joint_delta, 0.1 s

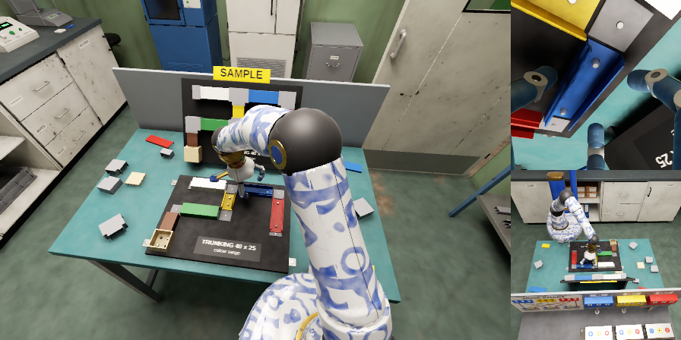R joints -32 36 7 96 -27 48 57, 506 245 910, 20 -19 -96, 98 0 21, 70, tips 0 -48 147, 35 20 147, -35 20 146. Torso joints 532. Base. Camera 17 161 1553, 65 8 -76, 12 -99 0

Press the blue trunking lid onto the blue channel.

R549475524504512511423495t500507500i500500500m500500500 B500500500
